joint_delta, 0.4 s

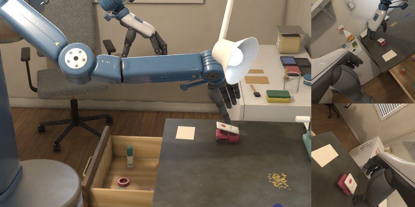R joints 53 23 -37 51 79 -69 -96, 940 -235 874, 37 2 -93, -4 100 1, 87, tips 21 12 177, 30 121 178, 6 121 178, -18 122 173, -39 125 155. L joints 67 27 -85 123 32 -98 89, 603 -20 996, 0 0 -100, -100 0 0, 136, tips 21 16 175, 30 -149 177, 6 -149 178, -18 -150 173, -40 -147 146. Torso joints 475. Camera 829 -1718 1637, -9 89 -44, 100 9 -2

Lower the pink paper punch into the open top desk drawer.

R499499500500496506499499t500500500i500500500m500500500r500500500l500500500 L500501500500501501500500
